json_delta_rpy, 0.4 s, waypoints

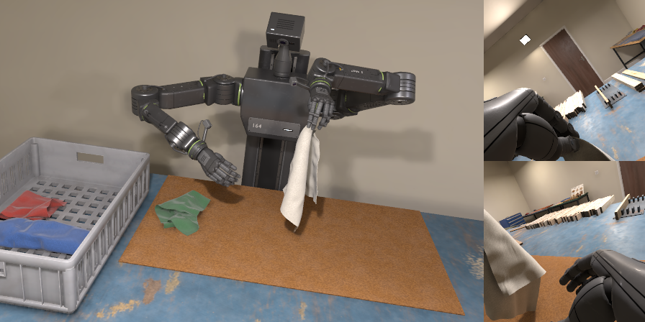R 535 -93 162, -23 85 -47, 97 26 0, 48, tips 13 9 105, 17 69 105, 3 69 106, -10 70 102, -23 71 92. L 570 107 357, 48 -7 -87, -87 -12 -47, 0, tips 15 -34 105, 20 -41 105, 7 -42 107, -11 -38 102, -23 -40 92. Base. Camera 1860 22 807, -91 -7 -41, -12 99 10

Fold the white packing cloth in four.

{"right": {"position": {"x": -0.3, "y": -0.3, "z": 0.0}, "grip": 0.60, "thumb": {"thumb_x": 0.1, "thumb_y": -0.3, "thumb_z": 0.0}, "index": {"index_x": 0.0, "index_y": 0.2, "index_z": 0.0}, "middle": {"middle_x": 0.0, "middle_y": 0.1, "middle_z": 0.0}, "ring": {"ring_x": 0.0, "ring_y": 0.2, "ring_z": 0.0}, "little": {"little_x": 0.1, "little_y": 0.2, "little_z": 0.0}}, "left": {"position": {"x": 4.1, "y": 3.8, "z": -0.1}, "rotation": {"roll": -3.6, "pitch": 1.7, "yaw": 11.6}, "thumb": {"thumb_x": 0.7, "thumb_y": -24.2, "thumb_z": -11.7}, "index": {"index_x": -3.4, "index_y": 11.7, "index_z": -5.2}, "middle": {"middle_x": -2.9, "middle_y": 10.1, "middle_z": -5.0}, "ring": {"ring_x": 0.0, "ring_y": 0.1, "ring_z": 0.0}, "little": {"little_x": -0.1, "little_y": -0.9, "little_z": 0.0}}}
